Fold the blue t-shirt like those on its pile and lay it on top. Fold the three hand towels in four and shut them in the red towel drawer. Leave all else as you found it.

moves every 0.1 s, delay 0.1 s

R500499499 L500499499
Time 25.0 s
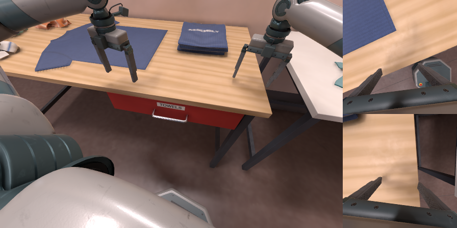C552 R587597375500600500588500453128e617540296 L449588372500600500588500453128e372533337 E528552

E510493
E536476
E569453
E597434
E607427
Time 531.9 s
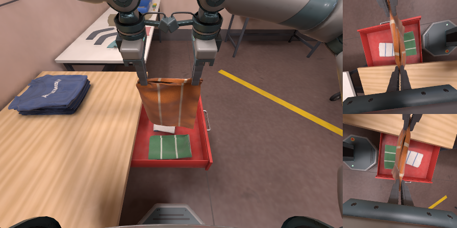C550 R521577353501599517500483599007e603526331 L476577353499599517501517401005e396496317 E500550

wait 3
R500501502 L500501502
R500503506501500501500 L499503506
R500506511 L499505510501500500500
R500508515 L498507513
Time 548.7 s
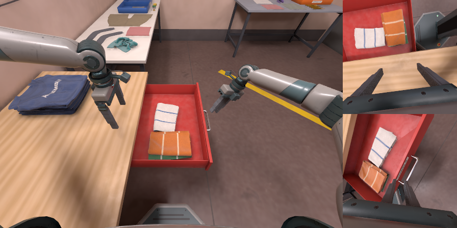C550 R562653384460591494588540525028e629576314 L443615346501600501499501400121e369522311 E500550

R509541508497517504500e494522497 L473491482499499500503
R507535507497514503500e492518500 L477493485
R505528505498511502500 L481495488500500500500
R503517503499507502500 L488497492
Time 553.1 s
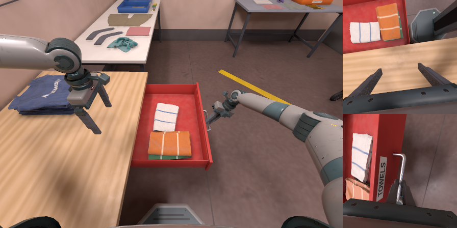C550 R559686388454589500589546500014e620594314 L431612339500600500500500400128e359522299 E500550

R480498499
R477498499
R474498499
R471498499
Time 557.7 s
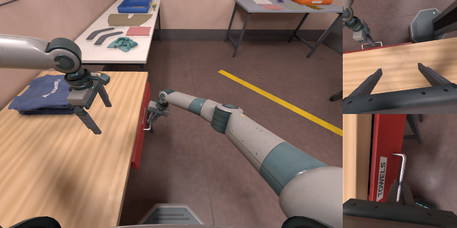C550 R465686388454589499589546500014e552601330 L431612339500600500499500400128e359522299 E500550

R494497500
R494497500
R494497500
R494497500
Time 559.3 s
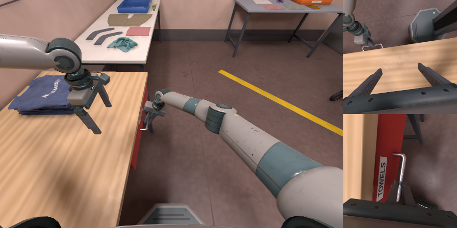C550 R459686389455589500589545500014e546600330 L431612339500600500499500400128e359522299 E500550

hold
R500498500
hold
hold
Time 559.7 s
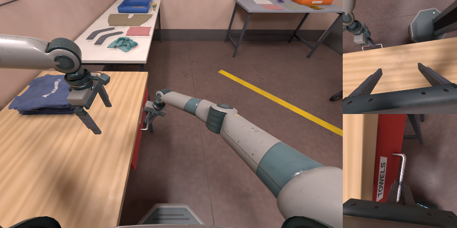C550 R460686389455589500589545500014e547600330 L431612339500600500500500400128e359522299 E500550

R501499499500500500500
hold
hold
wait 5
R501498499500500500514
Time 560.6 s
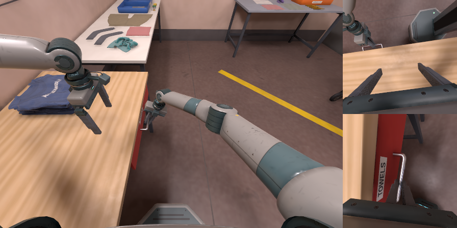C550 R460686389455589499589545500014e547601330 L431612339500600500500500400128e360522299 E500550

hold
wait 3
R501499498
hold
R501496499501501501500
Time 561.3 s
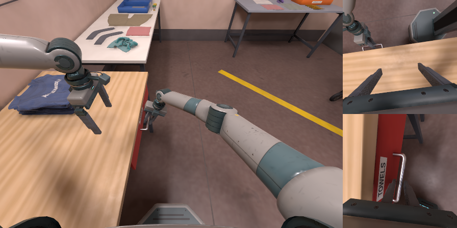C550 R460686389455589499589545500028e547600330 L431612339500600500499500400128e360522299 E500550

R501493501
R503489501
R504487501
R507485499500500501500
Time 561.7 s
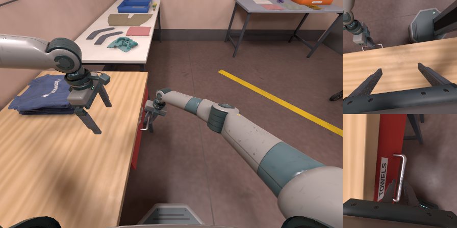C550 R461684389454589500589546499028e549600330 L431612339500600500500500400128e359522299 E500550

R508483499
R511481499
R512479498500500500504
R513477498
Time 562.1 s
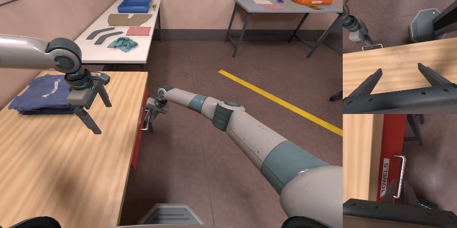C550 R463679389453588500588547499028e554599331 L431612339500600500500500400128e359522299 E500550

R515476497500500499515
R516475496500500497500
R518474493500500495515
R520472491500500494500e518480509
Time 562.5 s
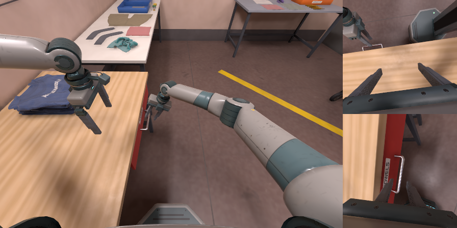C550 R467672388455589501589545499060e561596333 L431612339500600500500500400128e359522299 E500550

R522470487500500493516e521478509
R525469484499500493500e523477508
R527467480499500493515
R530465478499500493500
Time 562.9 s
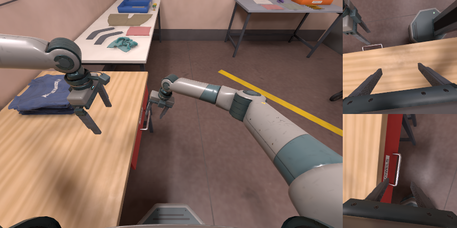C550 R474662385462592501592538499091e569589336 L431612339500600500500500400128e359522299 E500550

R532464474500500493515
R534462472500500493500
R536462469499500493513
R537461469499499493500
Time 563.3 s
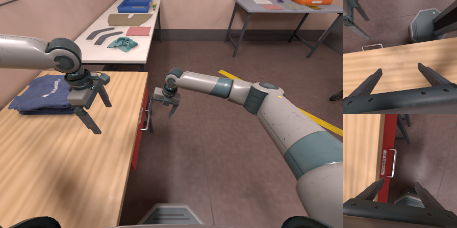C550 R484651377469595502595531499120e579582337 L431612339500600500500500400128e359522299 E500550

R536462469499499493508e529473500
R532466473499500494500e526475499
R526473477499500495500
R517482485
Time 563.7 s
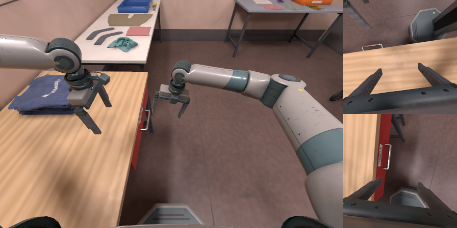C550 R495640368476597502597524499128e590574337 L431612339500600500500500400128e359522299 E500550

hold
R504496496
hold
hold
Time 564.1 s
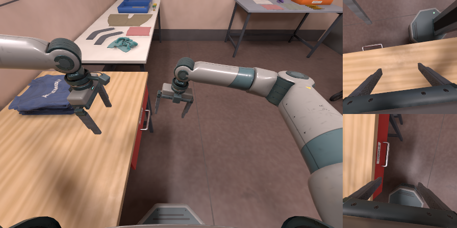C550 R498637365478598501598522499128e593571336 L431612339500600500500500400128e359522299 E500550

hold
hold
hold
hold
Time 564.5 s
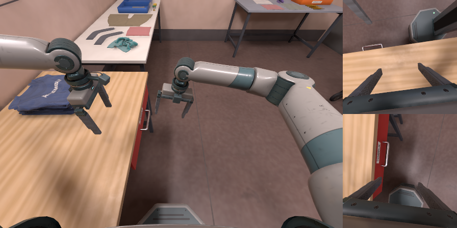C550 R498637365478598501598522499128e593571336 L431612339500600500500500400128e359522299 E500550

hold
hold
hold
hold
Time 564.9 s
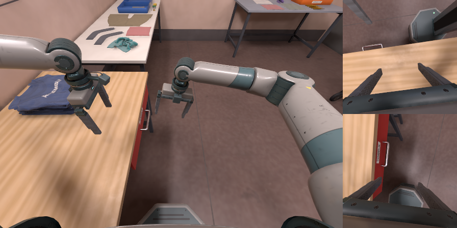C550 R498637365478598501598522499128e593571336 L431612339500600500500500400128e359522299 E500550

done
